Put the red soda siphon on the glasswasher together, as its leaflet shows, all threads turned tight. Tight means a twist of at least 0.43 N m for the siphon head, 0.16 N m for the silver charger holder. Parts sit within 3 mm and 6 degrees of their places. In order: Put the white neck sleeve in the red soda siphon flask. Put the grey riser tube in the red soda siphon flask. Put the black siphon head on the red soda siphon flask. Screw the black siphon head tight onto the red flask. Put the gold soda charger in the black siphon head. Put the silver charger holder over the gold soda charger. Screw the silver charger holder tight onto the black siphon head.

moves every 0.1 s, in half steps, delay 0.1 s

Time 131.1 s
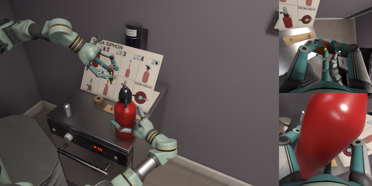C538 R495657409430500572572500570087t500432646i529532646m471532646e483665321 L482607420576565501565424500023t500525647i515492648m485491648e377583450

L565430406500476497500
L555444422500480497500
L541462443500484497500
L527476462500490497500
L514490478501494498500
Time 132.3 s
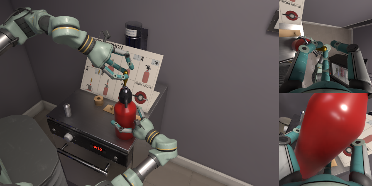C538 R495657408430500572572500570087t500432646i528532646m471532646e483665321 L495597403576564512563423509023t500525647i515492648m485491648e397571440

L496498499
L494498501
hold
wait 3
L500506497499500502500
L501512496
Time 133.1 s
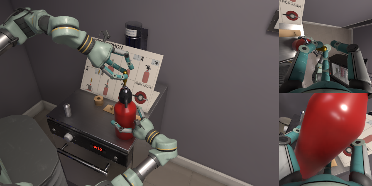C538 R495657408430500572572500570087t500432646i528532646m471532646e483665321 L495597404576564512563423509023t500525647i515492648m485491648e397571441

L501518496497500500500
L501520496
L500520497
L498518499500500500500
hold
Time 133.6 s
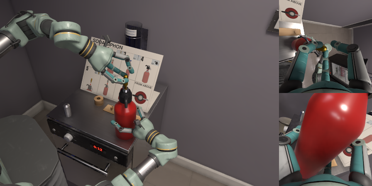C538 R495657408430500572572500570087t500432646i528532646m471532646e483665321 L495601403576565511564424510023t500525647i515492648m485491648e398574441

hold
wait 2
L497498498i499500499m501501499
Li499500500m501500500
Lt500502500i501499500m499499500
Lt500503500i502498500m498498500
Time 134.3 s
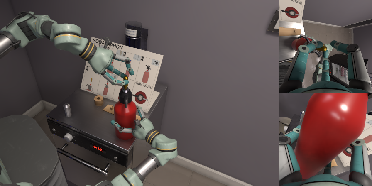C538 R495657408430500572572500570087t500432646i528532646m471532646e483665321 L495602403575565511564424510024t500525647i516492648m484492648e398574441

Lt500505500i503498500m497497500
Lt500507500i509494499m491494499
Lt500504500
Lt500499500m494497499
Lt500496500i502499500
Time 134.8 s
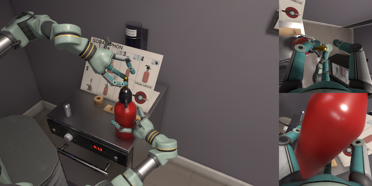C538 R495657408430500572572500570087t500432646i528532646m471532646e483665321 L495602403575565511564424510040t500532647i523487647m477487647e398574441

Lt500497500
L494484498
L487462497499498502500
L472444501494494505500
L452442503486488512500
